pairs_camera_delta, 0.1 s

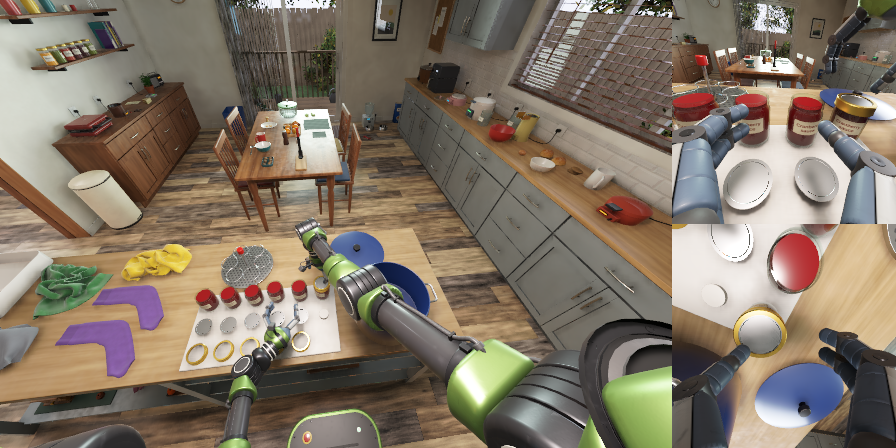R -75 206 943, -9 62 78, -64 -64 43, 76, tips 0 -47 145, 12 46 147, -12 46 147. L -205 326 876, 1 -62 79, 100 1 0, 76, tips 0 47 146, 12 -46 147, -12 -46 147. Base. Camera 1834, 0 -70 -71

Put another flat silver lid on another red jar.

R: position x=+4 y=+21 z=-16 rotation rx=-2.6 ry=-18.5 rz=-23.2 grip=+1 thumb thumb_x=+0 thumb_y=+0 thumb_z=+0 index index_x=+0 index_y=+1 index_z=+0 middle middle_x=+0 middle_y=+0 middle_z=+0 | L: position x=+0 y=+0 z=+0 grip=-1 thumb thumb_x=+0 thumb_y=+0 thumb_z=+0 index index_x=+0 index_y=+0 index_z=+0 middle middle_x=+0 middle_y=+0 middle_z=+0 | base forward=+0 left=+0 turn_left=+0.0
